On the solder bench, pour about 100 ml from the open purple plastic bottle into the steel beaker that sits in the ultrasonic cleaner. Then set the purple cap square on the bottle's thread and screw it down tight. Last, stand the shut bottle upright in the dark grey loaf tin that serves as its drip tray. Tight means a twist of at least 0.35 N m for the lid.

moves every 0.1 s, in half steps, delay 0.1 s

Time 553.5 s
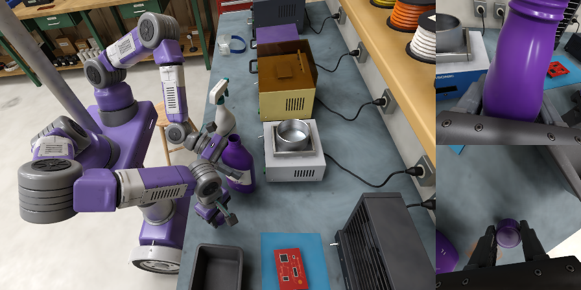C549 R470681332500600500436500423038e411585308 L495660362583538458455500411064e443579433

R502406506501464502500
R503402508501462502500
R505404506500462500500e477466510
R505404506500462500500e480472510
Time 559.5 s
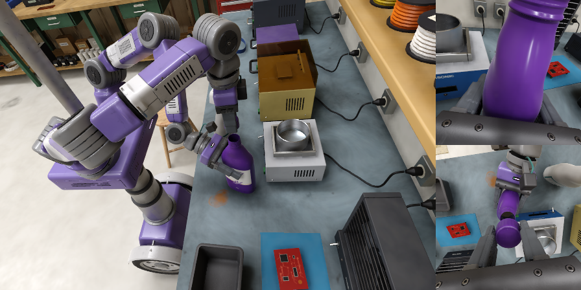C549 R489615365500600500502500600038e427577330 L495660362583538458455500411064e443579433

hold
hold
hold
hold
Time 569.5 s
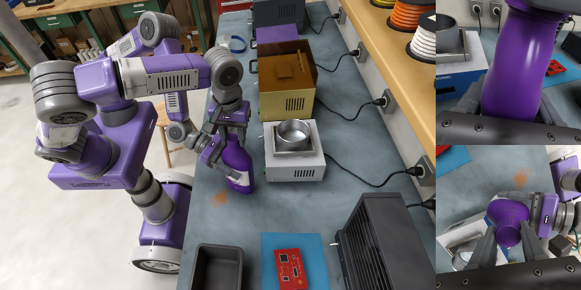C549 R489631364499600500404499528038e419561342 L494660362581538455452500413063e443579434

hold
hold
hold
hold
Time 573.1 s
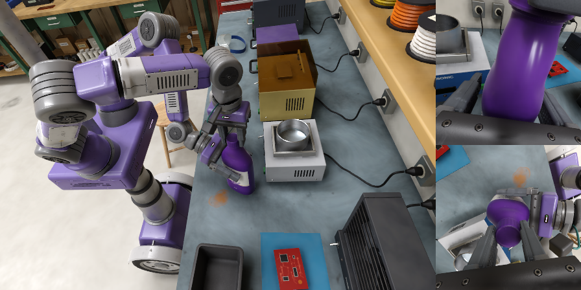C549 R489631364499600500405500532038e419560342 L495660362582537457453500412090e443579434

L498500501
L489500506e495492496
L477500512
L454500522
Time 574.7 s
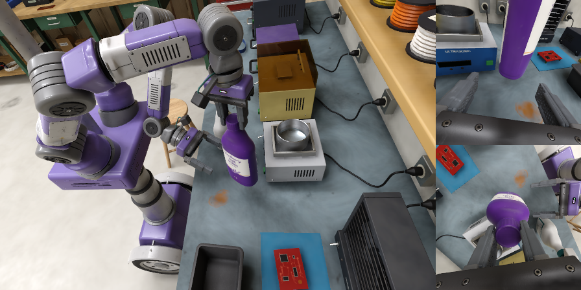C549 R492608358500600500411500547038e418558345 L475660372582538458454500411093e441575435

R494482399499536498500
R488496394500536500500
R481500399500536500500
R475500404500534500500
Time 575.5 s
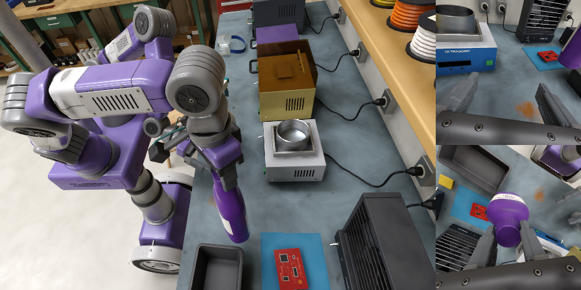C549 R484606316500600500447500585038e412559333 L475660372582538458454500411093e441575435

R458498411500536500500
R459498413500534500500
R463498421498532501500
R468498434498528501500
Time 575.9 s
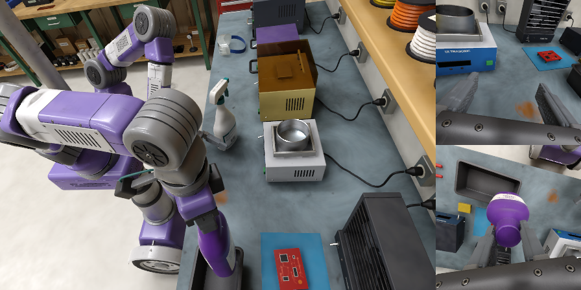C549 R475607298500600500470500595038e407560328 L475660372582538458454500411093e441575435

R475498451500522500500 Le495496494
R483496468500514500500
R490496480500508500500
hold
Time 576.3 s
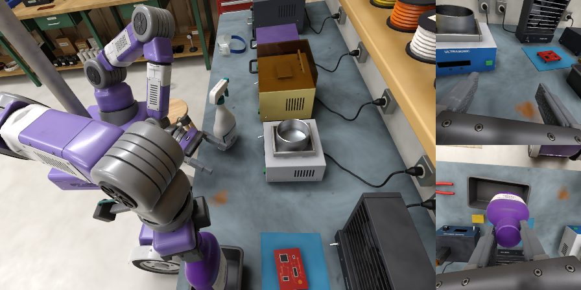C549 R471608288499600500484500599038e406561324 L475660372582537458454500411093e440574434

hold
R498494501
hold
hold
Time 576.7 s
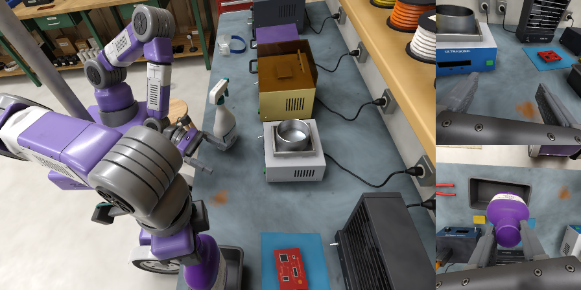C549 R470608287499600500485500599038e407562324 L475660372582538458454500411093e440574434

hold
hold
hold
R497494502
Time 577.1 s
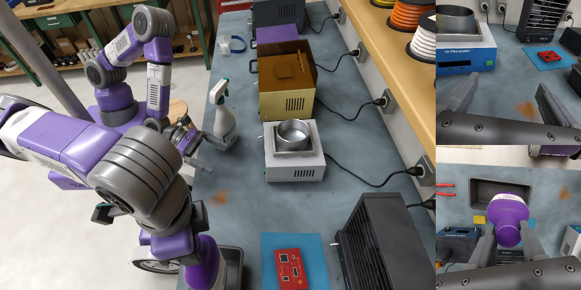C549 R470608287499600500485500599038e406562324 L475660372582538458454500411093e440574434

hold
hold
hold
hold
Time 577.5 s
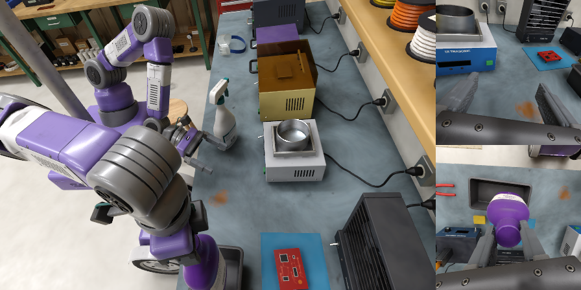C549 R470608287499600500485500599038e406562324 L475660372582538458454500411093e440574434

R498502497
R495514494
R494532492
R495546494
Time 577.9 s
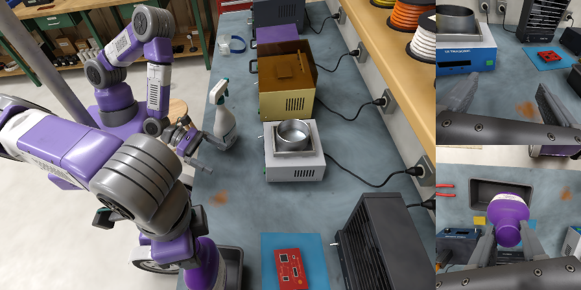C549 R470611286499600500484500599038e406562323 L475660372582538458454500411093e440574434

R498554497
R500554500
R500546503
R498534501
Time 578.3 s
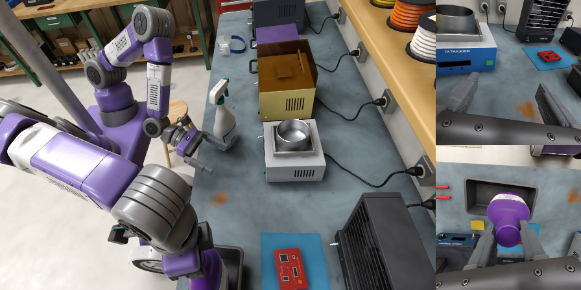C549 R469622285499600500484500599038e404562322 L475660372582538458454500411093e440574434

R498522501
R498514501
R498510501
R498508501
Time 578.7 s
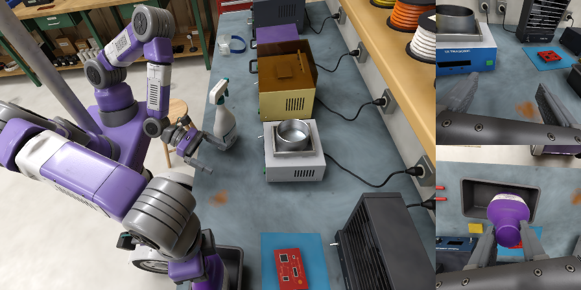C549 R469629285499600500484500599038e404563321 L475660372582538458454500411093e440574434

hold
R498498501
hold
hold
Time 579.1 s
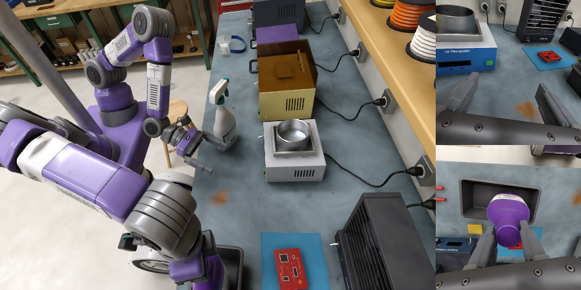C549 R469630285499600500485500599038e404563321 L475660372582538458454500411093e440574434

R500498500
R500498500500500500530
R500502500
hold
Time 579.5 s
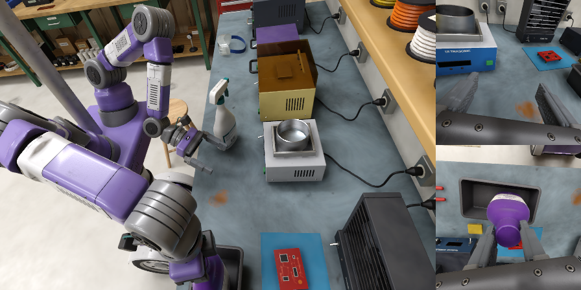C549 R469630285499600500485500599038e404563321 L475660372582538458454500411093e440574434

hold
hold
hold
hold
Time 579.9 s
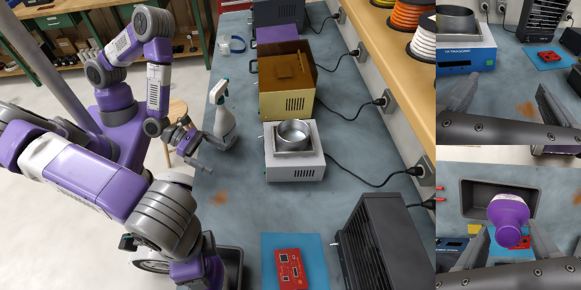C549 R469631285499600500485500599062e404563321 L475660372582538458454500411093e440574434

hold
hold
R500496500
R500486500
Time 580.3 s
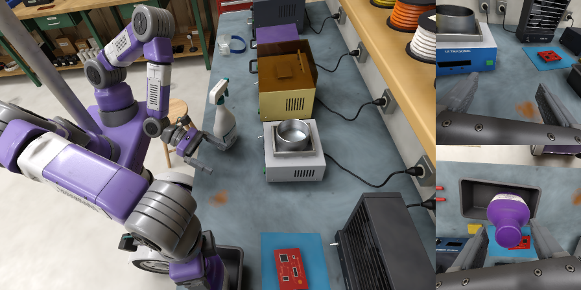C549 R469631285499600500485500599068e404563321 L475660372582538458454500411093e440574434

R500466503
R498448504
R484438515
R461440532
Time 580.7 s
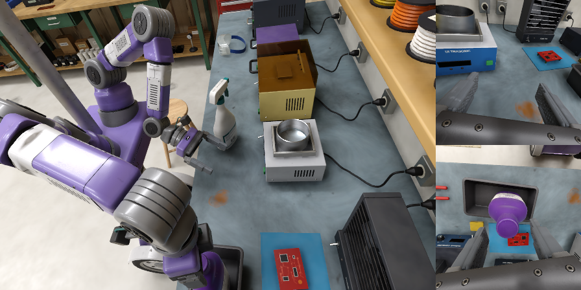C549 R469623286500600500485500599068e404562322 L475660372582538458454500411093e440574434

R447452543
R445466544
R458478534
R474488522
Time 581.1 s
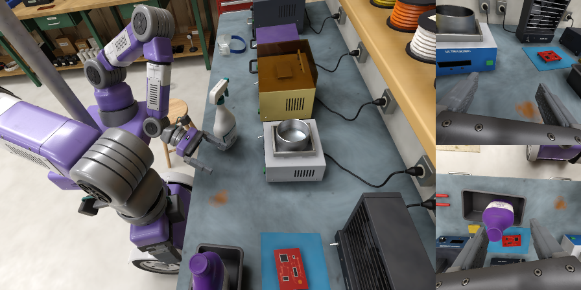C549 R458613294500600500485500599068e393552327 L474660372583537458454500411093e440574434

R488494511
R495498504
R498500501
hold
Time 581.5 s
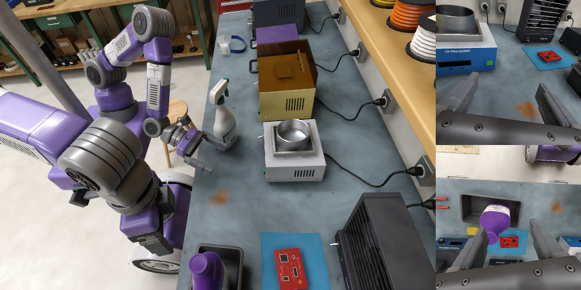C549 R456612297500600500485500599068e389549329 L475660372582537458454500411093e440574434

hold
hold
hold
R502500499
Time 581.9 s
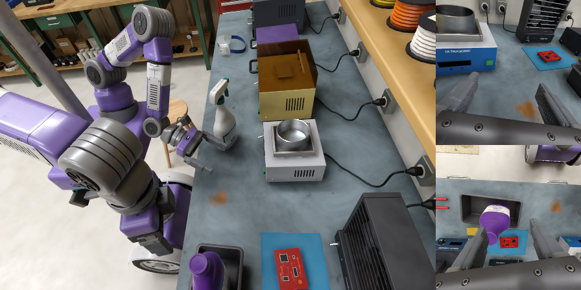C549 R456612297500600500485500599068e389549329 L475660372582538458454500411093e440574434

hold
R502502499
hold
hold
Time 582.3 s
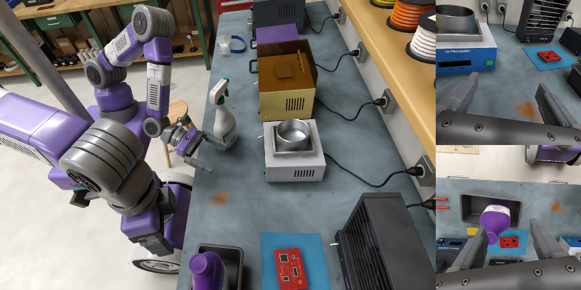C549 R456612296499600500485500599068e389550329 L475660372582537458454500411093e440574434

hold
hold
hold
hold
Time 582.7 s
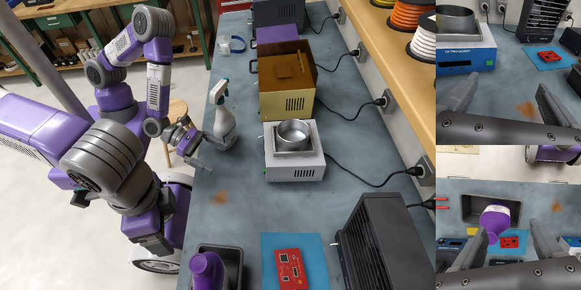C549 R456612296499600500485500599068e389550329 L475660372582537458454500411093e440574434

hold
hold
hold
hold
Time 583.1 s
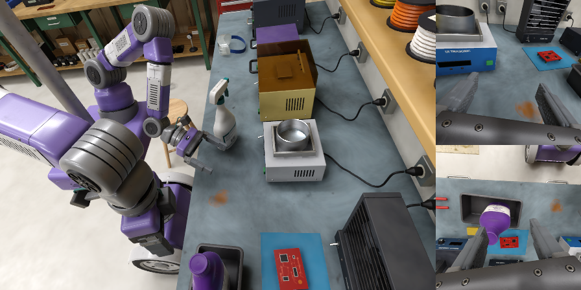C549 R456612296499600500485500599068e389550329 L475660372582538458454500411093e440574434

hold
hold
hold
hold
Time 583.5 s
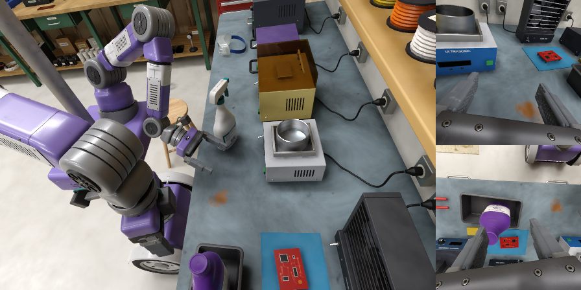C549 R456612296499600500485500599068e389550329 L475660372582537458454500411093e440574434

hold
hold
hold
hold
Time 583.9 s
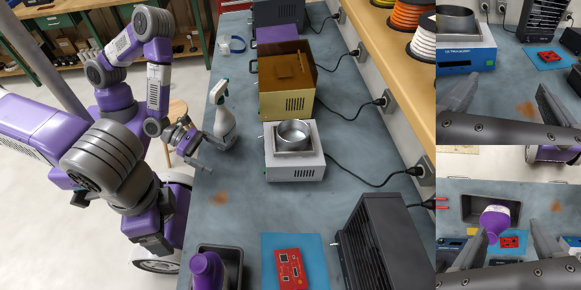C549 R456612296499600500485500599068e389550329 L475660372582538458454500411093e440574434

hold
hold
hold
hold
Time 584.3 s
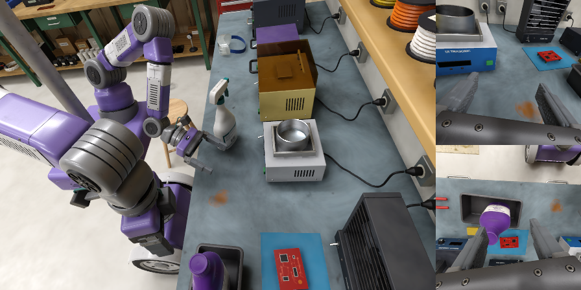C549 R456612296499600500485500599068e389550329 L475660372582538458454500411093e440574434

hold
hold
hold
hold
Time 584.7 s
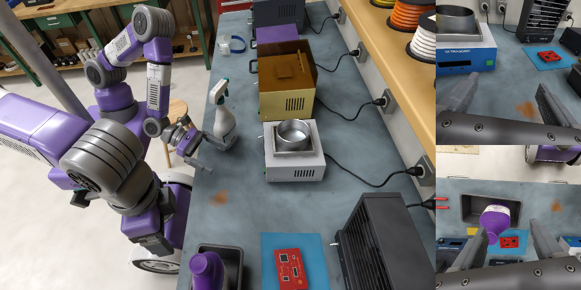C549 R456612296499600500485500599068e389550329 L475660372582537458454500411093e440574434

hold
hold
hold
hold
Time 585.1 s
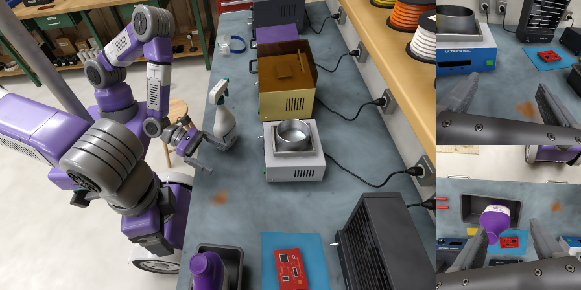C549 R456612296499600500485500599068e389550329 L475660372582538458454500411093e440574434

hold
hold
hold
hold
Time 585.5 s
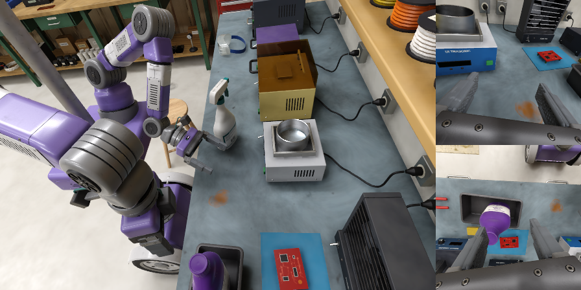C549 R456612296499600500485500599068e389550329 L475660372582538458454500411093e440574434

hold
hold
hold
hold
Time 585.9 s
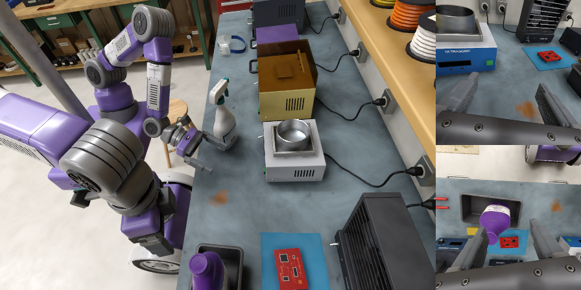C549 R456612296499600500485500599068e389550329 L475660372582538458454500411093e440574434

hold
hold
hold
hold
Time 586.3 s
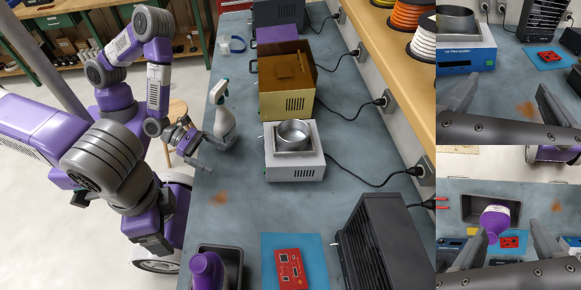C549 R456612296499600500485500599068e389550329 L475660372582538458454500411093e440574434

hold
hold
hold
hold
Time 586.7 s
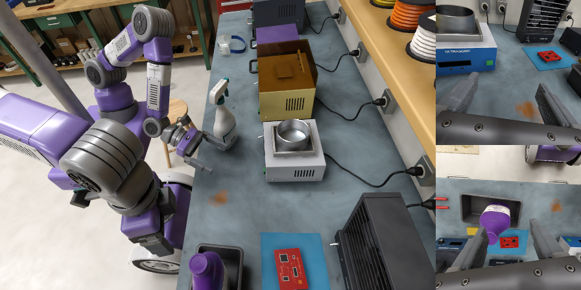C549 R456612296499600500485500599068e389550329 L475660372582538458454500411093e440574434

done
